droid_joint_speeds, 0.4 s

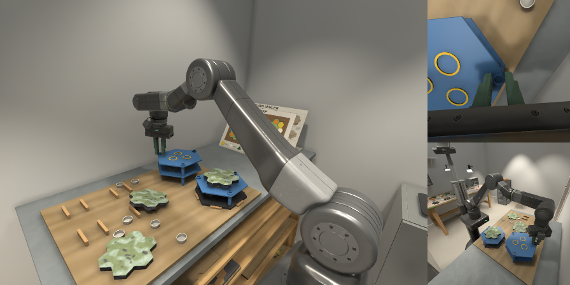R joints -6 62 36 0 82 59, 770 9 118, 0 0 -100, 80 60 0, 19. Torso joints 464. Base. Camera -3 402 458, 70 -64 -32, -66 -75 5

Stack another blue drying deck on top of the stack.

[0.00, -0.11, 0.07, 0.00, 0.04, 0.00, 1.00, 0.000, 0.000, 0.000, 0.000]
